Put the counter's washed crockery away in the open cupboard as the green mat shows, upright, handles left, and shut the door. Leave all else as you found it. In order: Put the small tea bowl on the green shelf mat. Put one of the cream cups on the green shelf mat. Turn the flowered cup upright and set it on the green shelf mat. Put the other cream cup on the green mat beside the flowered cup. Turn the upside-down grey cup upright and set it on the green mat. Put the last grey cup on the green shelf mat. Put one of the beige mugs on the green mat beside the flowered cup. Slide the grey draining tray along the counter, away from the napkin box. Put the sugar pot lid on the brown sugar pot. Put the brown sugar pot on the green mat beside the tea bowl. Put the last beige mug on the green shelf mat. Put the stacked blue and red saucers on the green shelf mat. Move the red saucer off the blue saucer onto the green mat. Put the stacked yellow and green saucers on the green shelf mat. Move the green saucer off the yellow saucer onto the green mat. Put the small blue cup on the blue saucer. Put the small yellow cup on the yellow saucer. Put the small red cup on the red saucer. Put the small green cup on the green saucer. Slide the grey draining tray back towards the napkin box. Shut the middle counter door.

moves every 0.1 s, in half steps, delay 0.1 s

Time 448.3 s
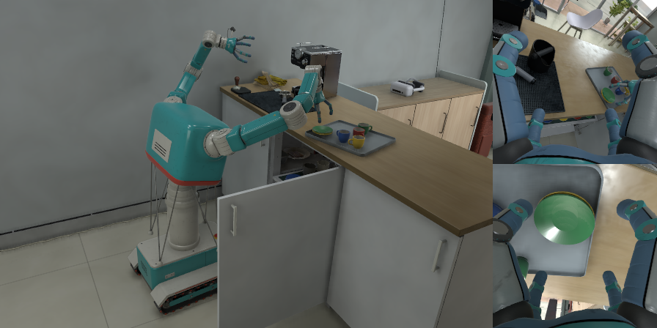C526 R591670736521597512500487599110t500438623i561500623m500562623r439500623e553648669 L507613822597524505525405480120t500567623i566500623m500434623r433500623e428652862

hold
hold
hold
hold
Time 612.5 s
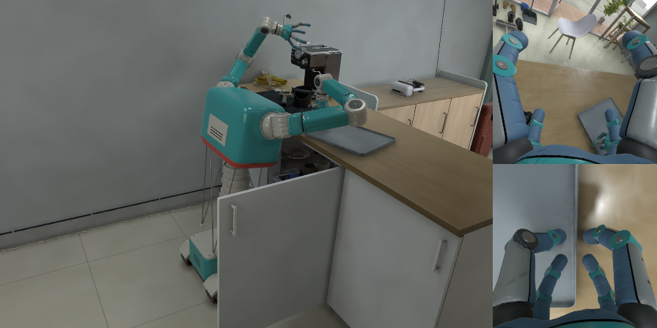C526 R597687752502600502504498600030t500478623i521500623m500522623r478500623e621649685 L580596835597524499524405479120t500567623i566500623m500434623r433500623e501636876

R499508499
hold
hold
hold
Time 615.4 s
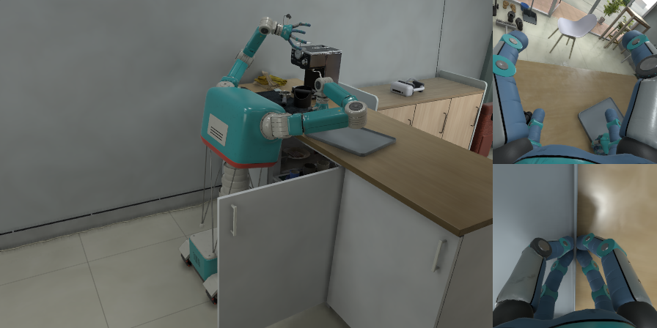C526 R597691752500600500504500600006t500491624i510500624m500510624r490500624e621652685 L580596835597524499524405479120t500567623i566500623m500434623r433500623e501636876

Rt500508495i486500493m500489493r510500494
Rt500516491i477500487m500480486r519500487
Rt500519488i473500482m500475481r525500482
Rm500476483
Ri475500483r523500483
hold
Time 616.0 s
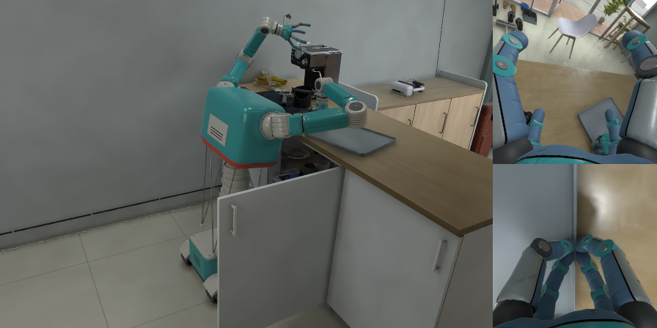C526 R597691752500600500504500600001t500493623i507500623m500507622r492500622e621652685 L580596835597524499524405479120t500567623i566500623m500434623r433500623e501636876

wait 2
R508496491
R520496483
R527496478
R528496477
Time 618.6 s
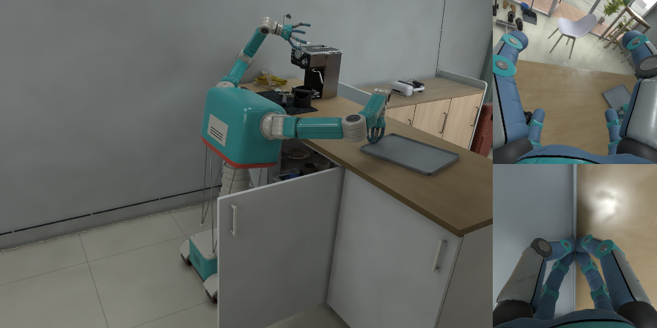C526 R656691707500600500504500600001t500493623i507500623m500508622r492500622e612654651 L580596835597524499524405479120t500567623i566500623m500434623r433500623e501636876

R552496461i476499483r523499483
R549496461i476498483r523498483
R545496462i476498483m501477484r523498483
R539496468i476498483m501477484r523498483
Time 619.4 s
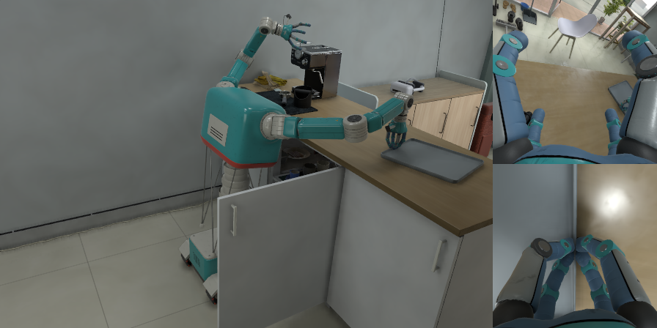C526 R673691694500600500504500600001t500493623i507500623m500508622r492500622e614655654 L580596835597524499524405479120t500567623i566500623m500434623r433500623e501636876

R514496488i476498483m501477484r523498483
R503496494500498500500i476498483m501477484r523498483
R499496499i476498483m501477484r523498483
Ri476498483m501477484r523498483
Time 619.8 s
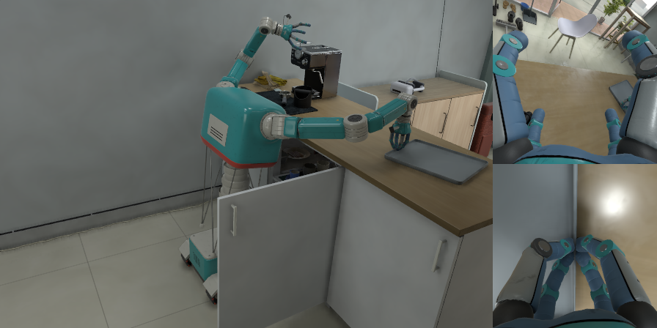C526 R675691691500600500503500600001t500493622i507500623m500507622r492500622e615656656 L580596835597524499524405479120t500567623i566500623m500434623r433500623e501636876

Rt500513492i481498488m501482488r518498488
Rt500505498i493499497m500494497r507499497
Rt500499500i501500500m500501500r499500500
Rt500498500i502500500m500502500r498500500
Rt500497499i503500499m500503499r497500499
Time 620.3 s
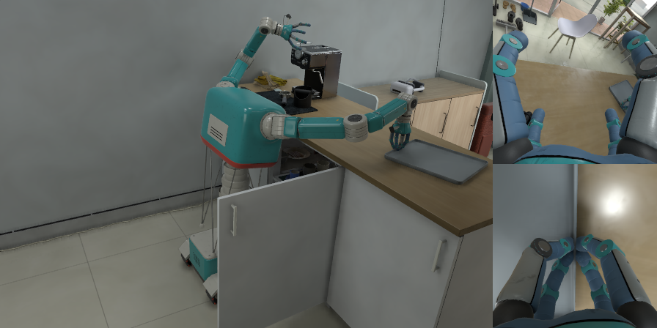C526 R675691692500600500503500600005t500491623i509500624m500509623r491500623e615655656 L580596835597524499524405479120t500567623i566500623m500434623r433500623e501636876

Rt500496499i504500499m500504499r496500499
Rt500487500i513500500m500513500r487500500
Rt500488500i515500499r486500500
Rt500492501i510500501m500509501r491500501
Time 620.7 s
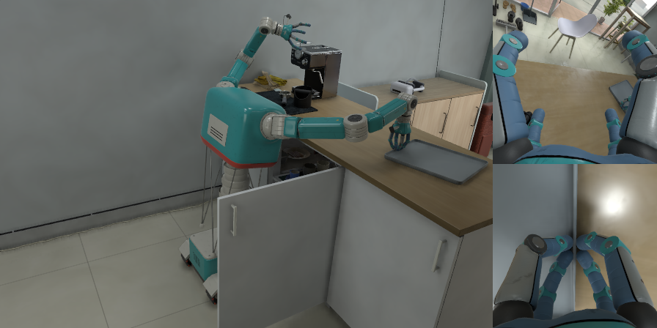C526 R675691692500600500503500600014t500486622i513500623m500513622r487500622e615656656 L580596835597524499524405479120t500567623i566500623m500434623r433500623e501636876

Ri504500500
R499494499m500501500r500500501
R499486499i499500500r501500500
R499476499501500499500
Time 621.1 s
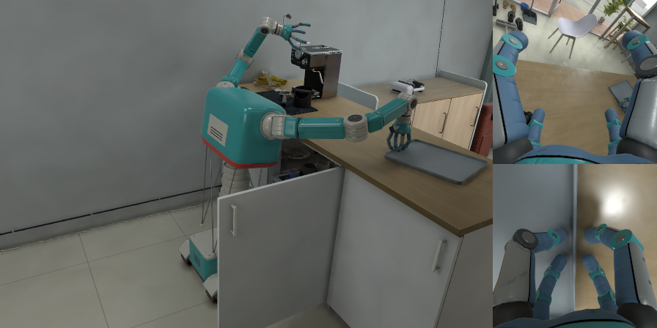C526 R675691692500600500503500600030t500478623i523500623m500522623r477500623e615655656 L580596835597524499524405479120t500567623i566500623m500434623r433500623e501636876

R497464500500500494500
R497454500500500489500
R497446500500500480500e484472482
R497440497501500473500e478472471
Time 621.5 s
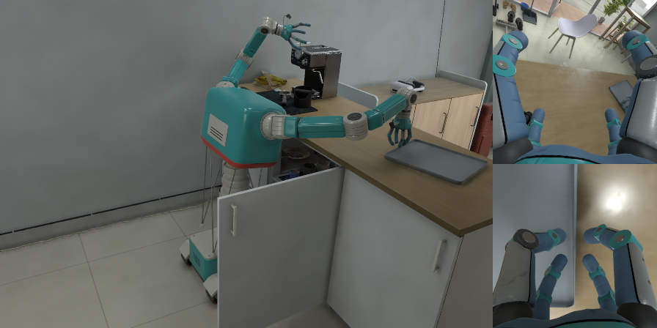C526 R675684692504600500503500600030t500478623i522500623m500522623r478500623e614653656 L580596835597524499524405479120t500567623i566500623m500434623r433500623e501636876

R494438497502500469500
R496442499502500469500
R497452500501500473500
R497462500501500479500
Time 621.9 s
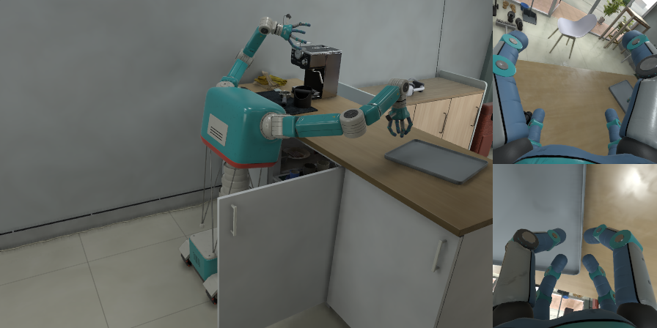C526 R675672691525597501503498600030t500478623i522500623m500522623r478500623e609648649 L580596835597524499523405479120t500567623i566500623m500434623r433500623e501636876

R497478500
R499490499
R500498500500500500500
hold
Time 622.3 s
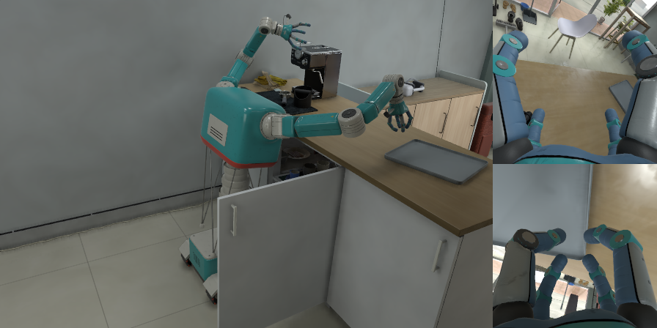C526 R675667692534594501503498600030t500478623i522500623m500522623r478500623e608647647 L580596835597524499524405479120t500567623i566500623m500434623r433500623e501636876

hold
B497500495
B493500485
B488500473
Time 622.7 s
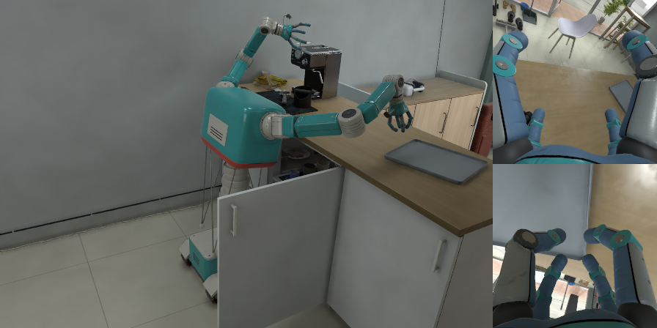C526 R675667691534594501503498600030t500478623i522500623m500522623r478500623e607647647 L580596835597524499524405479120t500567623i566500623m500434623r433500623e501636876

R494494494 B483500463
R496496496 L499498496 B478499452
B474498442
R499498499 B471497431
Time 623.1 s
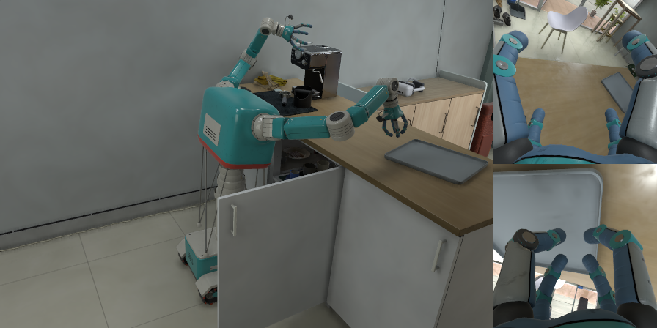C526 R663667673534594498512498599030t500478623i522500623m500522623r478500623e591647634 L581596824597524491521405477120t500567623i566500623m500434623r433500623e507636873

R499496496 L500496500 B468496418
B465496407
L500498497 B463495398
R499498499 B463493394
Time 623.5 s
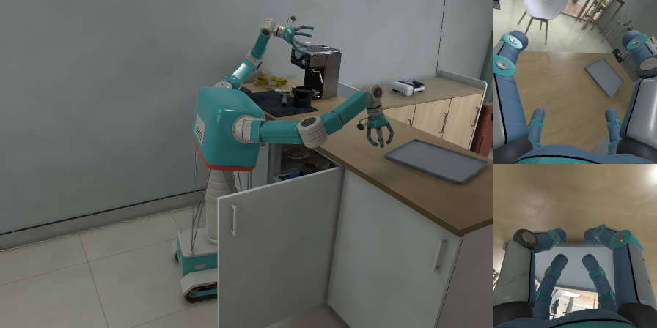C526 R637667642533594492528498596030t500478623i522500623m500522623r478500623e560647616 L580596805594524475517405473120t500567623i566500623m500434623r433500623e515636865

R499498499500502500500 B463491393
B463490393
L499496499 B465488396
B468486400
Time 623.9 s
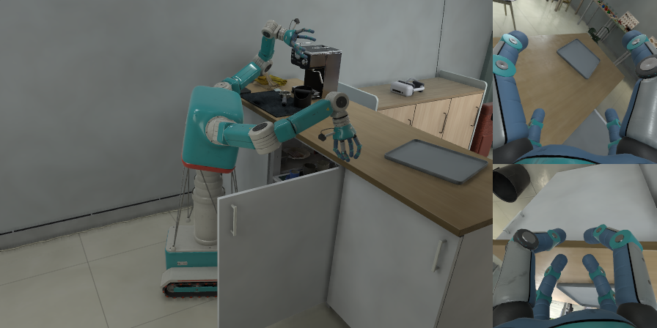C526 R595667607531594485550498587030t500478623i522500623m500522623r478500623e514647600 L577596779586524454511405470120t500567623i566500623m500434623r433500623e528636852

B471484405
L501500501 B474483410
B478481419
B482479428
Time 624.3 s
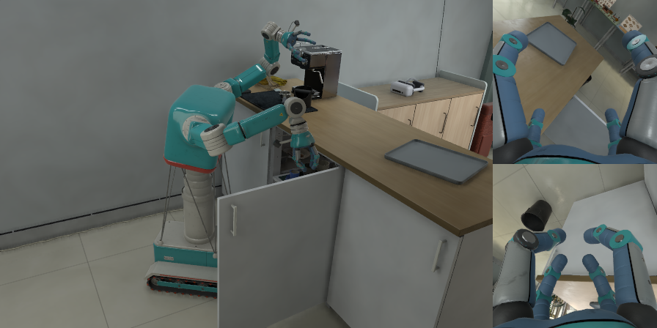C526 R550667584527594479567498574030t500478623i522500623m500522623r478500623e467647594 L570596755574524437504405468120t500567623i566500623m500434623r433500623e538636836

R504498501 B486478437
L501498501 B490477448
R501498501 L500498503 B495475460
R500500500500498500500 B495474477
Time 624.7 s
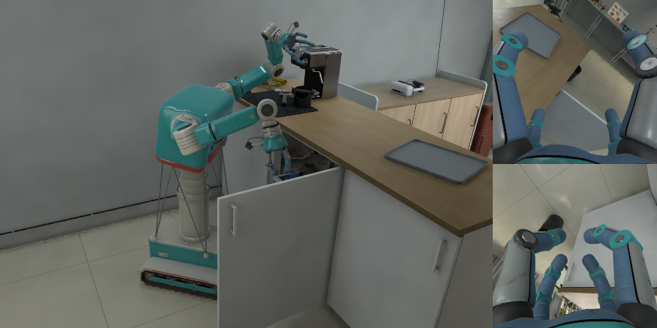C526 R531667577525594476574498567030t500478623i522500623m500522623r478500623e452647594 L567596745568524430501405468120t500567623i566500623m500434623r433500623e542636830

R503500500 B486473500
R504496510 L499496510 B471473509
L487492507 B458476505
B448478510
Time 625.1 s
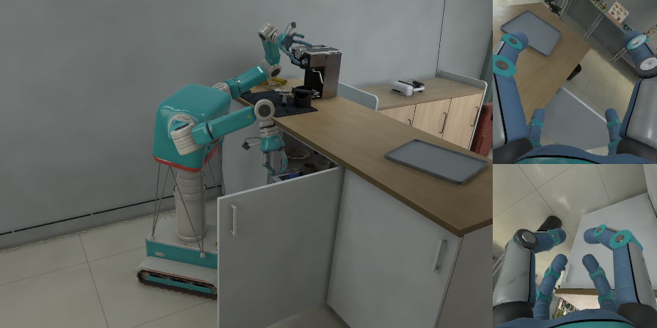C526 R531667581525594477571498570030t500478623i522500623m500522623r478500623e450647596 L562596750569524432502405468120t500567623i566500623m500434623r433500623e533636834

B442480515
R501498504 L500498503 B438482518
L496496501 B440485517
B445487514
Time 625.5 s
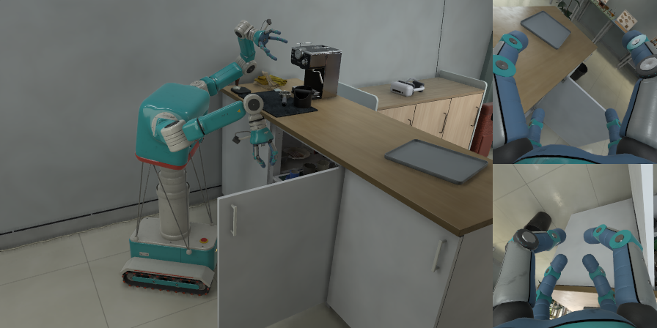C526 R522667596528594480564498577030t500478623i522500623m500522623r478500623e441647602 L535596767576524440505405469120t500567623i566500623m500434623r433500623e498636848

B454489509
B465491503
B480492493
hold
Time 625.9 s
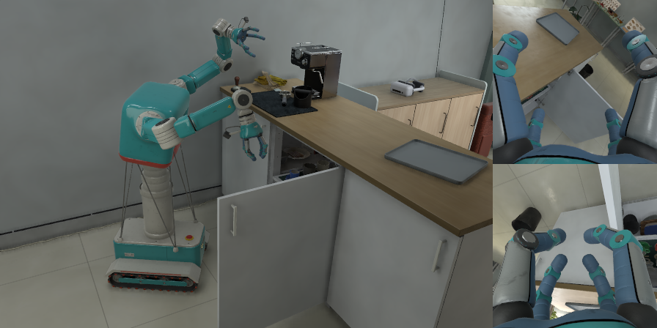C526 R514667608530594482557498582030t500478623i522500623m500522623r478500623e434647607 L511595780581524447508405469120t500567623i566500623m500434623r433500623e469636857

hold
hold
hold
hold
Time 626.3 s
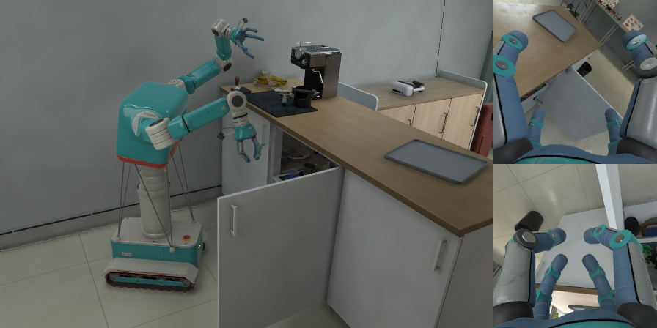C526 R509667604529594482559498581030t500478623i522500623m500522623r478500623e428647606 L511596776580524445507405469120t500567623i566500623m500434623r433500623e470636855

hold
hold
hold
hold
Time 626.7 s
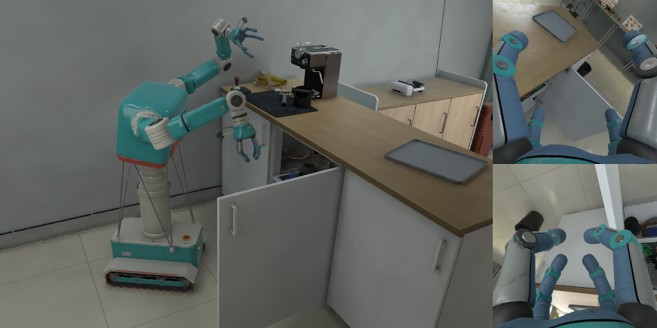C526 R509667604529594482559498581030t500478623i522500623m500522623r478500623e428647606 L511596777580524445507405469120t500567623i566500623m500434623r433500623e470636855

R520504497503498506500 B500500500
R541512492504496510500
R554524491506496511500
R562536490506494508500
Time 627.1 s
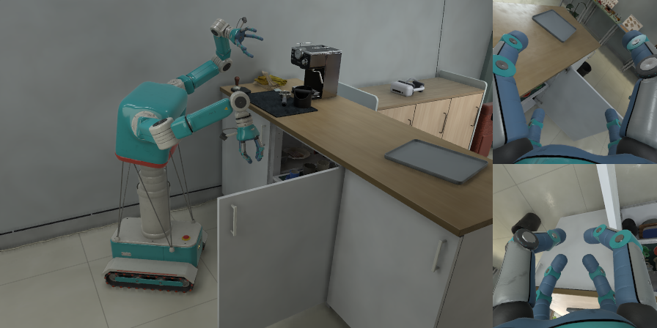C526 R512669604525595484558498582030t500478623i522500623m500522623r478500623e433648608 L510596777580524445507405469120t500567623i566500623m500434623r433500623e469636855

R566552489504494504500
R565562488500494500500
R554574491499496499500
R539580494499496499500
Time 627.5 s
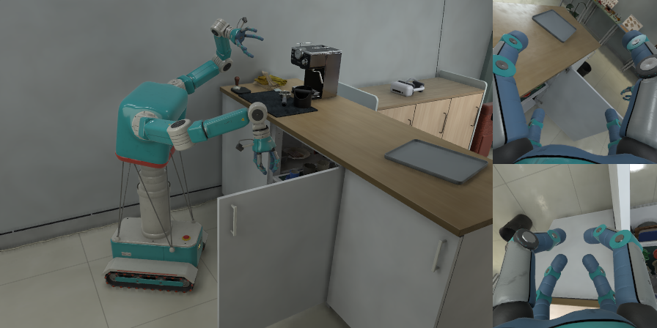C526 R527680601522597488554498584030t500478623i522500623m500522623r478500623e447652616 L511596776580524445507405469120t500567623i566500623m500434623r433500623e470636855

R525582494501498501500
R517580497503500506500
R508578500504500510500
R503574500507500513500
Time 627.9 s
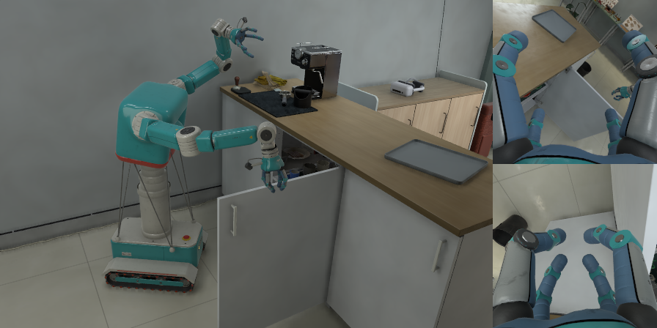C526 R534700600519598489553499585030t500478623i522500623m500522623r478500623e454662620 L511596776580524445507405469120t500567623i566500623m500434623r433500623e470636855

R496564504509500514500
R492552511509500514500
R488536519507500513500
R486524523504500510500
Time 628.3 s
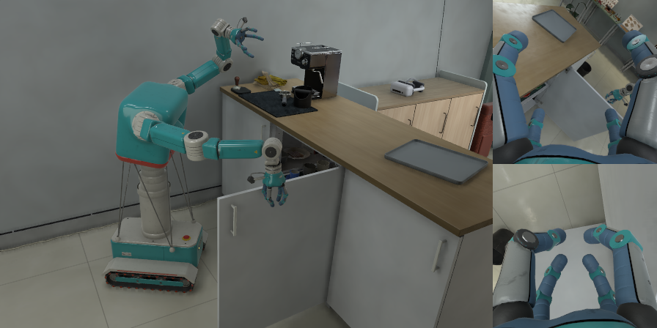C526 R533713601510599495553499585030t500478623i522500623m500522623r478500623e458666624 L511596776580524445507405469120t500567623i566500623m500434623r433500623e470636855

R490510516503500506500
R494500506
hold
hold
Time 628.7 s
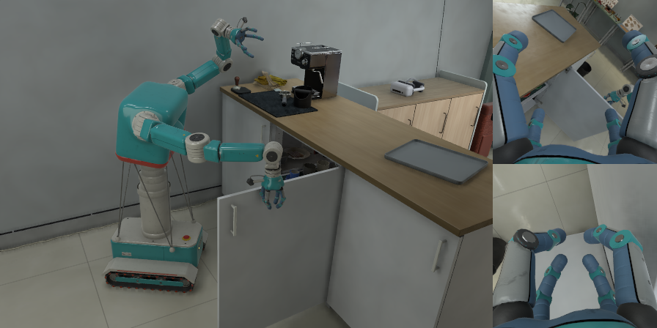C526 R531716605505600498553499585030t500478623i522500623m500522623r478500623e459668625 L511596776580524445507405469120t500567623i566500623m500434623r433500623e470636855

R490498516501500501500e490496487
R481498531501502504500
R475498543503502506500
R471498550503500506500
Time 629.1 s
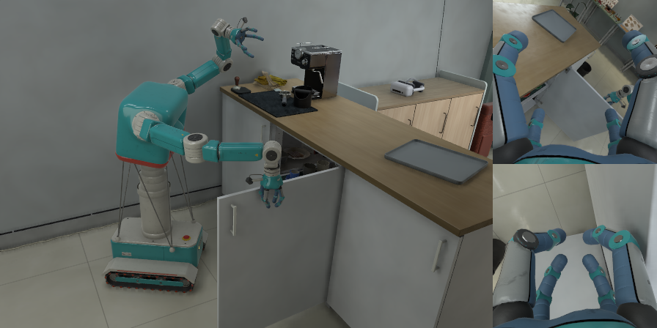C526 R529717609503600498554500584030t500478623i521500623m500522623r478500623e455668621 L511596776580524445507405469120t500567623i566500623m500434623r433500623e470636855

R470496554501500504500
R470496557
R469496567501502501500
R466496573
